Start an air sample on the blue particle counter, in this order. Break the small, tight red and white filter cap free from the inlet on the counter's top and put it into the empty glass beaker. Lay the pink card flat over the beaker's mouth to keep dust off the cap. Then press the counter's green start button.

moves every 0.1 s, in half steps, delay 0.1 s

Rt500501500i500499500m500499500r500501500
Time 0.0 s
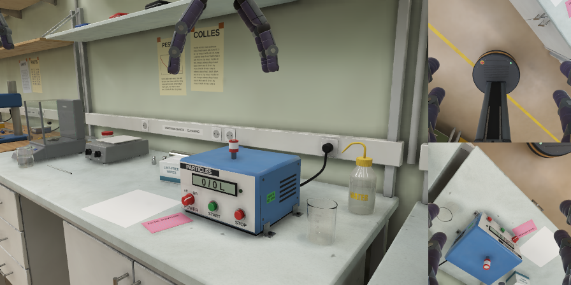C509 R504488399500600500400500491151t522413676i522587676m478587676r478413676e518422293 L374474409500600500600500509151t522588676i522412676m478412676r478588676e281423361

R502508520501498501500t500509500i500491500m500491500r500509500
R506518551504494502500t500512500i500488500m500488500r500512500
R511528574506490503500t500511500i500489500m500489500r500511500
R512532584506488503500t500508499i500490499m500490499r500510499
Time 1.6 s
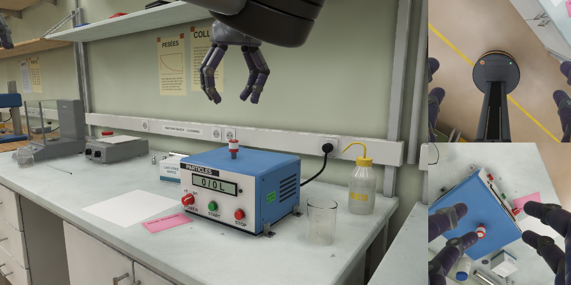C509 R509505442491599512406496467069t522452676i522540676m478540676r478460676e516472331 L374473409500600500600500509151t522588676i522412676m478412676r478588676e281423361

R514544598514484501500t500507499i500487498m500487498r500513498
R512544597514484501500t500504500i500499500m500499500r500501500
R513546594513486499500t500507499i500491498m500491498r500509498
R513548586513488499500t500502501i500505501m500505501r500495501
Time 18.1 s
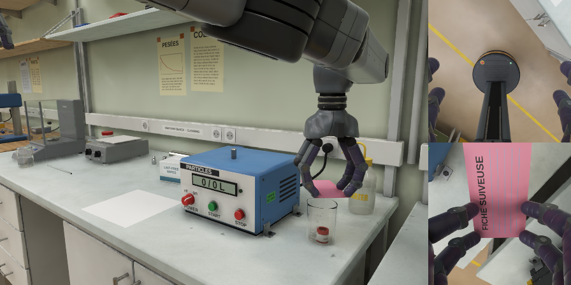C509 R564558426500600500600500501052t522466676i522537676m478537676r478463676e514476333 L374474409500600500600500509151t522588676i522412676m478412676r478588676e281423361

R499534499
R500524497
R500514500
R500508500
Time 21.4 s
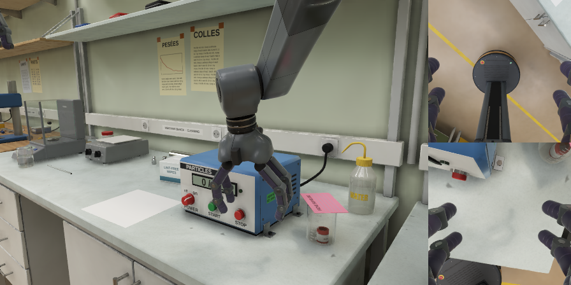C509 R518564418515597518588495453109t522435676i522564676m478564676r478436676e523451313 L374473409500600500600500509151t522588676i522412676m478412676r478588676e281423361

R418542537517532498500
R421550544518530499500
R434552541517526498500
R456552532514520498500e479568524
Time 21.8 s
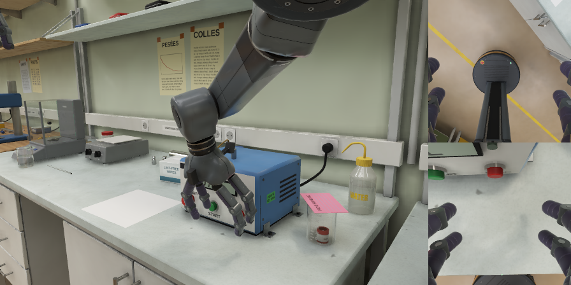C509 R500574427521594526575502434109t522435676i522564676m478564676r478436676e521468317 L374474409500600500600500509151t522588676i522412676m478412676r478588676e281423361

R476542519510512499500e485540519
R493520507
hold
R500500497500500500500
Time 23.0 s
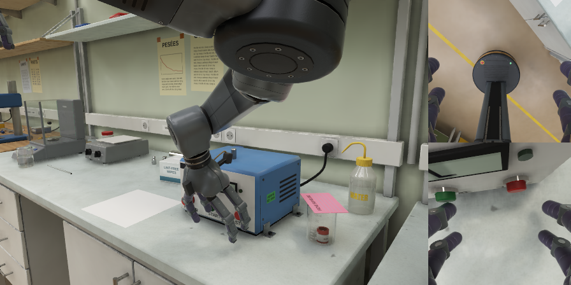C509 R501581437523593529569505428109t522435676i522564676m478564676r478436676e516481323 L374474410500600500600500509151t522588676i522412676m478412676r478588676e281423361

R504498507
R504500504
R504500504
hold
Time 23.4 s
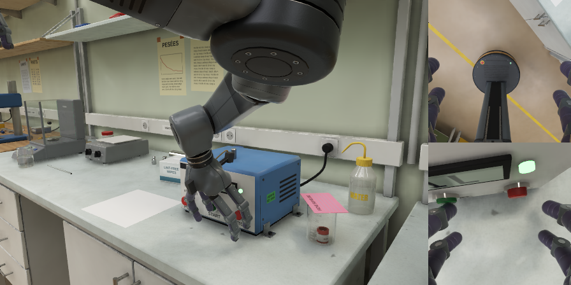C509 R502581438523593529570505429109t522436676i522564676m478564676r478436676e516482324 L374473409500600500600500509151t522588676i522412676m478412676r478588676e281423361

hold
R479500473t501497500i500502500m500502500r500497500
R457492447t501485500i500511500m500511500r500489500
R460458450t501482500i500519500m500519500r500481500
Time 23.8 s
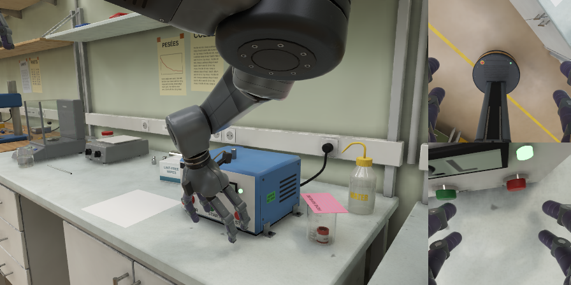C509 R499581434523593529570505429112t522434676i522565676m478565676r478435676e516480323 L374474410500600500600500509151t522588676i522412676m478412676r478588676e281423361

R476420471t500483500i500520500m500520499r500481500
R484412479t500492501r500487500
R485428484t500495501i500506500m500506500r500494500
R492460491t500495499
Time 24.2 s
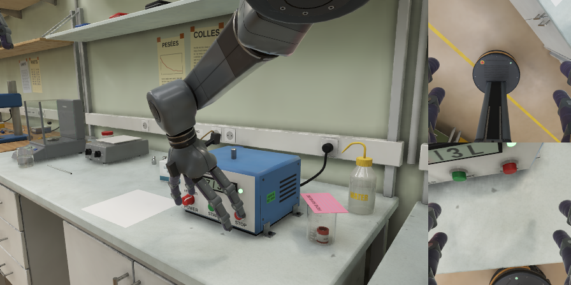C509 R493565427524592530570505428151t522415676i522587676m478586675r478413676e521468318 L374473409500600500600500509151t522588676i522412676m478412676r478588676e281423361

R497488497t500497499
Rt500500499
hold
hold
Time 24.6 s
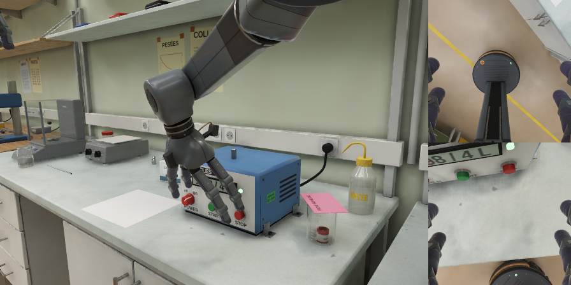C509 R493562427523593529569505428151t522412676i522588676m478588676r478412676e521465318 L374474410500600500600500509151t522588676i522412676m478412676r478588676e281423361

R500498500
hold
hold
hold
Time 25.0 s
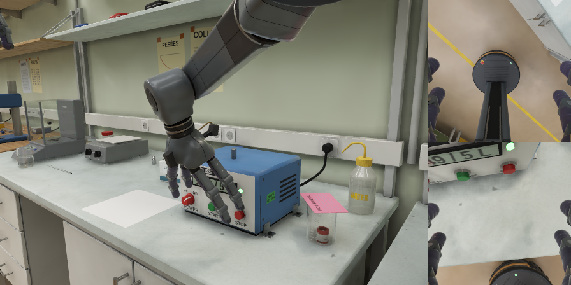C509 R493562427523593529569505428151t522413676i522588676m478588676r478412676e521465318 L374474409500600500600500509151t522588676i522412676m478412676r478588676e281423361

hold
hold
hold
hold
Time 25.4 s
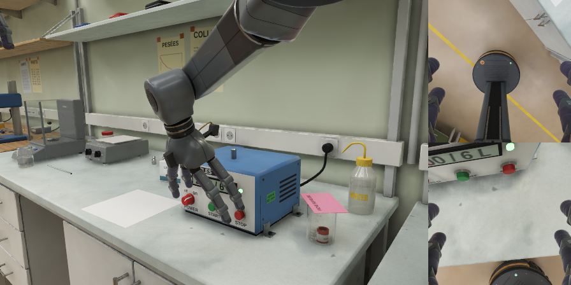C509 R493562427523593529569505428151t522413676i522588676m478588676r478412676e521465318 L374474409500600500600500509151t522588676i522412676m478412676r478588676e281423361

hold
hold
hold
hold
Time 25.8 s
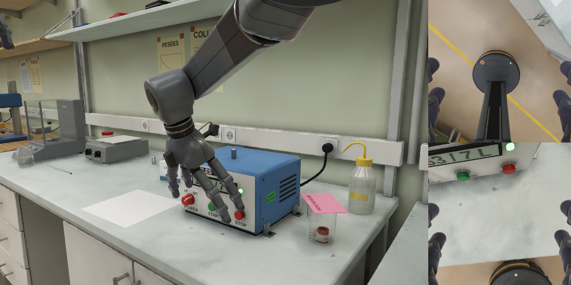C509 R493562427523593529569505428151t522413676i522588676m478588676r478412676e521465318 L374474409500600500600500509151t522588676i522412676m478412676r478588676e281423361

done
